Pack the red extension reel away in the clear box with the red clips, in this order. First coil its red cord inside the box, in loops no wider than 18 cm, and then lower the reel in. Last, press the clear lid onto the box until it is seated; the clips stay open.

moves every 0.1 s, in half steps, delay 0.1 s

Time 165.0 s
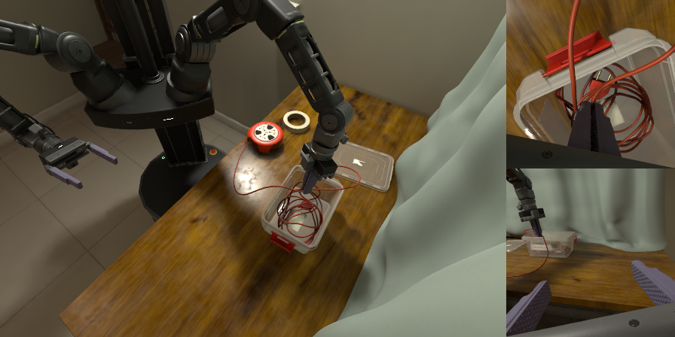C553 R386644351589512455459477412110e315553388 L538669348488598485546492412004e498555410

L469552479513424505540
L486530485508452503540
L503508491502484501540
L515498493498498499540
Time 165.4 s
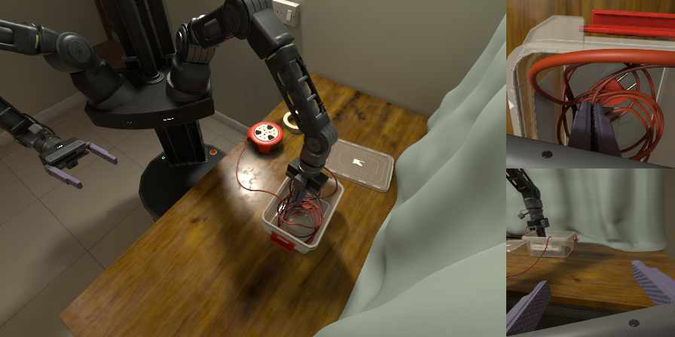C553 R385644352589512455459477412110e315553388 L534676344491599488575499434006e495559404

L513498492498500499540
L508498494500500500535
L502492501
L504458506
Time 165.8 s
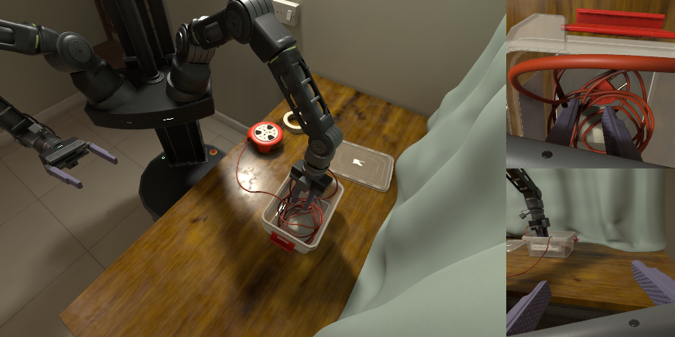C553 R386644352589512455459477412110e315553388 L536676343491599487575499434037e496560403

L507422511
L506406513
L503408516500502500478
L492416518501504496500
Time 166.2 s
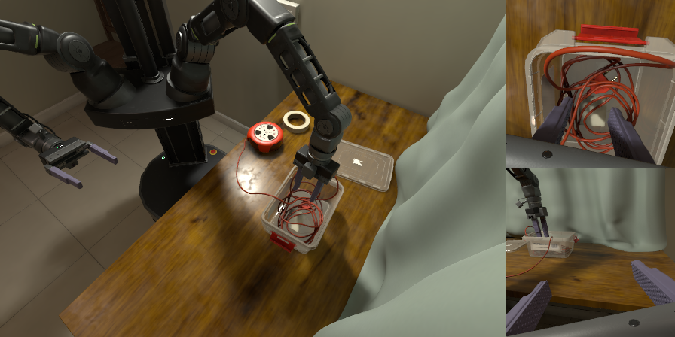C553 R386644352589512455459477412110e315553388 L538660345491599487575498433050e494553408

L475428523501508492500
L454438529501514485500
L440446534502516482500
L433452536503518480500
